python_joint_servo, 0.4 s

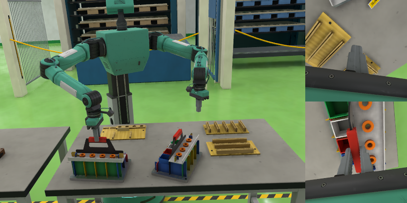R joints 82 53 -99 75 -91 73 -30, 665 -444 192, 0 0 -100, 79 -61 0, 15. L joints 79 20 -85 61 81 -85 -45, 741 134 231, -1 -2 -100, -100 -7 1, 0. Torso joints 836. Base. Camera 1870 -774 815, -83 45 -34, 49 87 -5
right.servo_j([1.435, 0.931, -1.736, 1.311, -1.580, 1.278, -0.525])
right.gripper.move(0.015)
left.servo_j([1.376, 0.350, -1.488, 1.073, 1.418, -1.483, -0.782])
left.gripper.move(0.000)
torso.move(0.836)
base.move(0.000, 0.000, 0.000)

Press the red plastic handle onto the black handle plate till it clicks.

right.servo_j([1.428, 0.925, -1.737, 1.303, -1.584, 1.272, -0.525])
right.gripper.move(0.000)
